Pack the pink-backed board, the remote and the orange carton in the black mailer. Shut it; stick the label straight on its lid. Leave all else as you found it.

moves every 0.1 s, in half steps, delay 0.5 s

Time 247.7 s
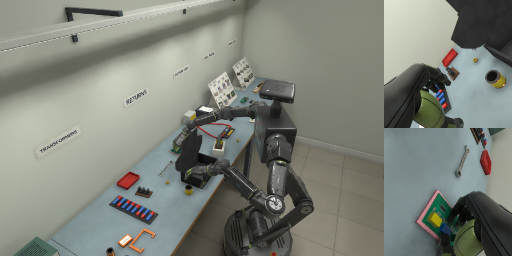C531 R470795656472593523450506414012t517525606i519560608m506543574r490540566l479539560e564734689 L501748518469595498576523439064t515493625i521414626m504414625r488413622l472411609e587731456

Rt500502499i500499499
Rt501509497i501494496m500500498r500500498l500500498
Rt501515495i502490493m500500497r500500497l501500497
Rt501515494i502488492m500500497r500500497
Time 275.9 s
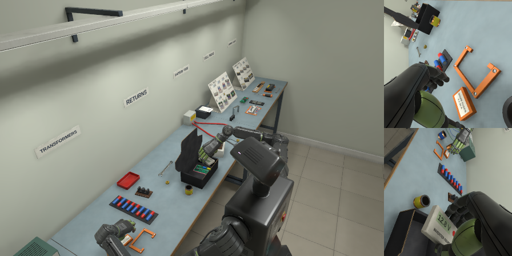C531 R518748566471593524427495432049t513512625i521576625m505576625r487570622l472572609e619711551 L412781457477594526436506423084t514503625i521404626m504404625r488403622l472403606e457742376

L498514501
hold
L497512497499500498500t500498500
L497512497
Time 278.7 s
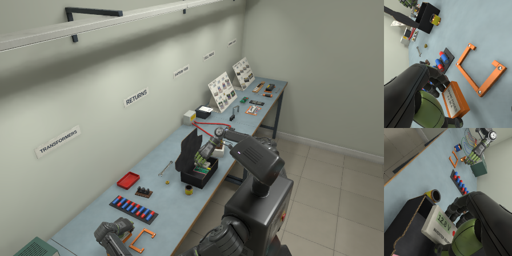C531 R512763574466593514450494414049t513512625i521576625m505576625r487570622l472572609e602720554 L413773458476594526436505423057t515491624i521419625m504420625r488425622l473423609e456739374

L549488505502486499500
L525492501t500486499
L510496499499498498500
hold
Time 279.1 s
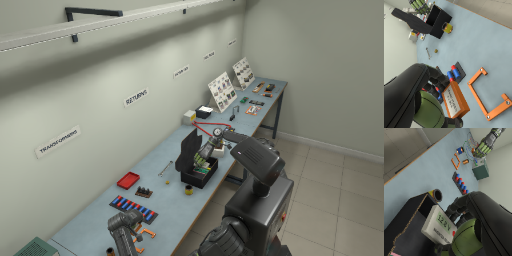C531 R511763575466593514451495413049t513512625i521576625m505576625r487570622l472572609e601720554 L428761457473594522447505415057t515491624i521419625m504420625r488425622l473423609e458737365

hold
R486518510t502514499i500493500m499493498
R470544521
R469566517 L499498498
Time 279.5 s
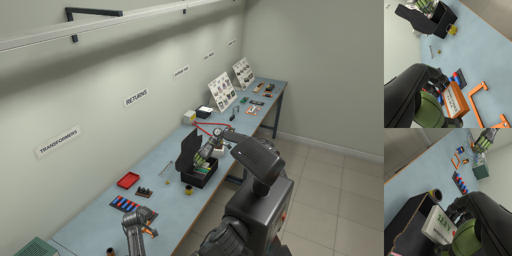C531 R511763575466593514451495413049t513512625i521576625m505576625r487570622l472572609e601720554 L437759458471594520455505411057t514491624i521419625m504420625r488425622l473423609e460737361

R480578512
R493576504t500512499i500494499m500495499
R500568500t499511499i500495499
R504550499t499510499e490516494
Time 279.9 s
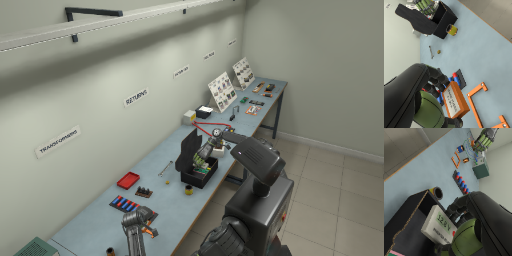C531 R509766576466593514451495413049t514512625i521576626m504576625r487570622l472572609e599721554 L438759458472594520455505411057t514491624i521419625m504420625r488425622l473423609e460737361

R501538498t499509499e491510496
R501532498t500510499
R501530498t500512499i500494499
R501516498t500513499
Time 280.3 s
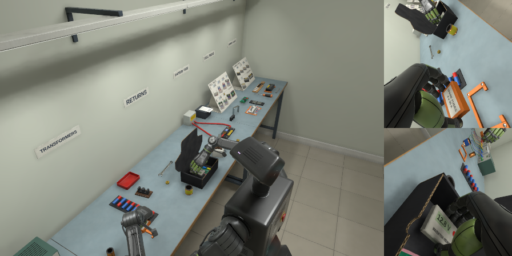C531 R505784579466593514451495413049t514512625i521576626m503576625r487570622l472572609e590730552 L437759458472594520455505411057t514491624i521419625m504420625r488425622l473423609e460737361

Rt500514499i500494499
R502504499m501494498
hold
Rt501511499i500495499m500495499
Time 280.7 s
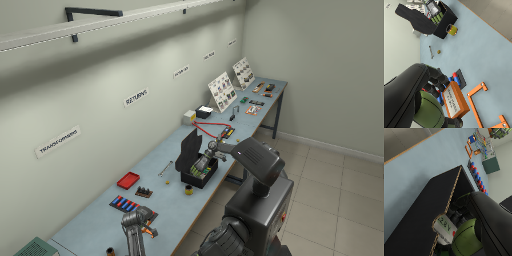C531 R505792579466593514451495413050t514511624i521576626m503576625r487570622l472572609e589731551 L437759458472594520455505411057t514491624i521419625m504420625r488425622l473423609e460737361

R502502499t500504500i500498500m500498500
R502500499t500499500i500501500m500501500r500501500l500501500
Rt500497500i500504500m500503500r500504500l500504500
R503496497t500495500i500506500m500505500r500506500l500506500
R503478497t502492500i500512500m500510500r500516500l500516500 Lt499486499
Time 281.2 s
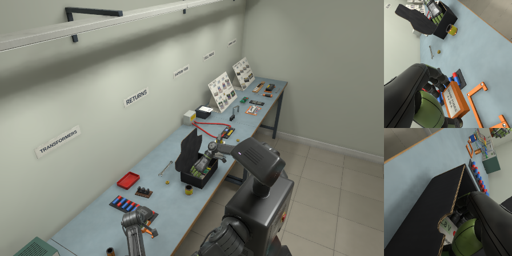C531 R505793579465593514450495413049t513512624i521576625m504576625r487570622l472572609e588732551 L437759458472594520455505411057t514491624i521419625m504420625r488425622l473423609e459737361

R502454499t503494500i500508500m500508500
R502426499t502500500i500504500
R503408497t501503500m500501500
R502392493500502500500i500499500
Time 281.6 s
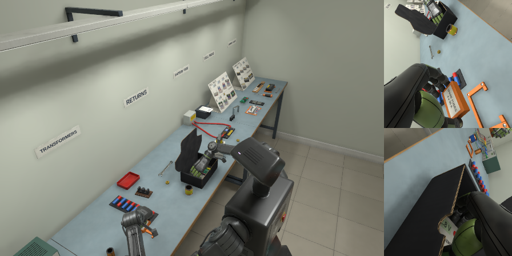C531 R505793579466593514451495413056t512509624i521580625m504579625r487574622l472576609e588732551 L437759458472594520455505411057t514491624i521419625m504420625r488425622l473423609e459737361

R502392485498510501500e526456512
R504414468492532502500
R508442452487552504500
R511460441485562506500
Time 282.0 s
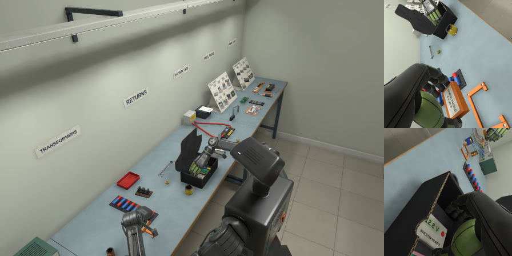C531 R505779579466593514451495413067t515505624i521588626m504587625r487587622l472589609e592727553 L437759458472594520455505411057t513491624i521420625m504420625r488425622l473423609e459737361

R510464439485562506500
R508468438483558507500 Lt502486499
R505470443483556505500
R506472446485552504500
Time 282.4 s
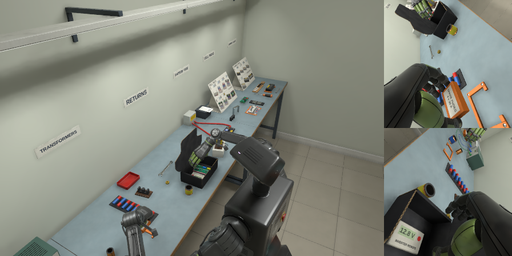C531 R506761573468593517433491426066t515506624i521587625m504587625r487587622l472589609e603720554 L437759458472594520455505411057t513491624i521420625m504420625r488425622l473423609e460737361

R505470449487550504500
R505474457489544505500
R504480470491534505500
R503488482494520502500
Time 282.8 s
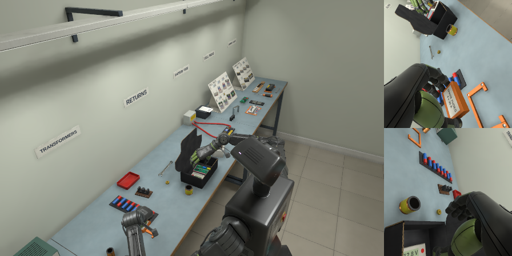C531 R508755562472594521411483459066t515506624i521587625m504587625r487587622l472589609e614715552 L437759458472594520455505411057t513491624i521420625m504420625r488425622l473423609e460737361

hold
hold
hold
hold
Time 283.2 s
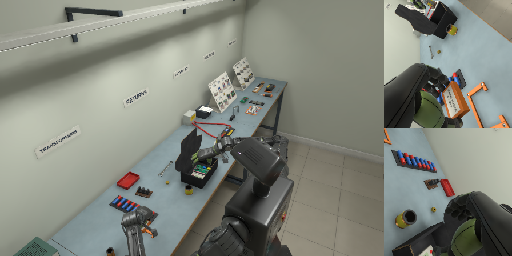C531 R509749552477595521403477495066t515506624i521587625m504587625r487587622l472589609e619712551 L437759458472594520455505411057t514491624i521420625m504420625r488425622l473423609e460737361

B500498500
B499492501
B498484503
L505496503501500502500 B498476504
B497468505
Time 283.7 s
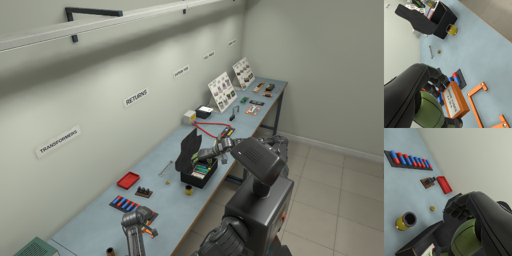C531 R509749552477595521403477498066t515506624i521587625m504587625r487587622l472589609e619712551 L437759458472594520455505411057t514491624i521420625m504420625r488425622l473423609e460737361

B497461506
B496455507
B496449508
B495445509
